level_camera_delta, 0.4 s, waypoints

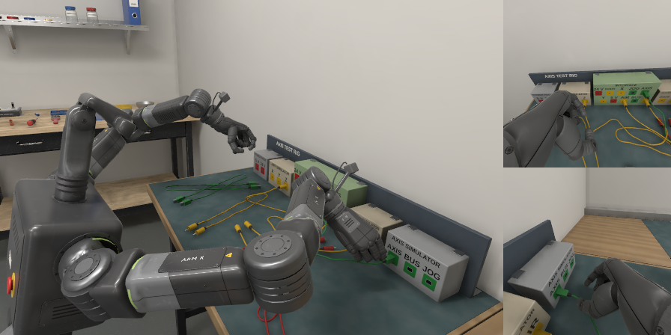R 304 454 650, 53 82 23, 40 0 -91, 14, tips 15 26 124, 15 68 126, 7 43 74, -10 40 66, -21 39 59. L -8 327 1005, 38 86 -35, -68 0 -74, 13, tips 17 -27 106, 17 -67 108, 6 -44 74, -10 -40 66, -21 -39 59. Base. Camera 531, 1 35 94, 100 -2 0

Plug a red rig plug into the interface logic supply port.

R493491497500500500499t500500500i500500500m500500500r500500500l501500500 L500501500500500500499t500500499i500500500m500500500r500500500l500500500 B500500500
